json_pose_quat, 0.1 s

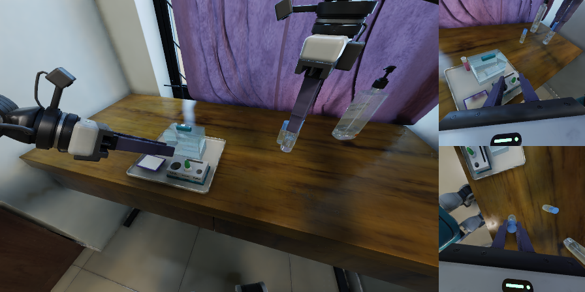R 420 -215 193, 1 0 -100, 71 -71 0, 24. L 437 101 127, 31 -74 -60, -74 -58 33, 40. Base. Head -6 42. Camera 153 -9 380, 74 -8 -67, -10 -99 0
{"right": {"position": [0.420, -0.215, 0.193], "rotation": [0.001, 0.924, 0.383, 0.003], "gripper": 0.024}, "left": {"position": [0.437, 0.101, 0.127], "rotation": [0.322, 0.832, -0.327, 0.312], "gripper": 0.040}, "base": [0.000, 0.000, 0.000], "head": [-0.105, 0.732]}

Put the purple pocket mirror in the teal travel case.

{"right": {"gripper": 0.000}, "left": {"position": [0.447, 0.115, 0.121], "rotation": [0.378, 0.869, -0.224, 0.226], "gripper": 0.045}}
